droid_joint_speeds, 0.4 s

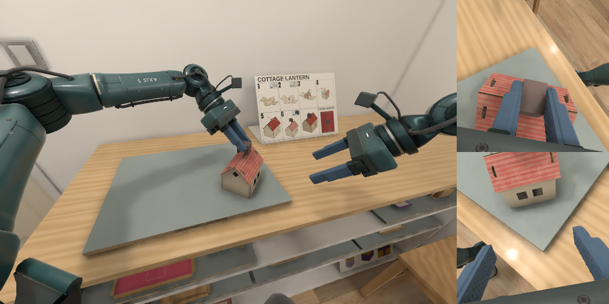R joints 102 56 -90 110 -60 57 -28, 453 -99 155, 14 69 -71, 98 -20 0, 85. L joints 111 40 -106 84 -33 68 -67, 493 82 160, -14 -69 -71, -98 19 0, 24. Torso joints 287. Base. Camera 115 23 393, 80 22 -56, 26 -96 0

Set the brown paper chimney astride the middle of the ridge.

[0.00, 0.00, 0.00, 0.00, 0.00, 0.00, 0.00, 0.22, -0.08, 0.01, 0.00, 0.02, -0.03, -0.04, -0.05, 0.81, 0.000, 0.000, 0.000, 0.000]
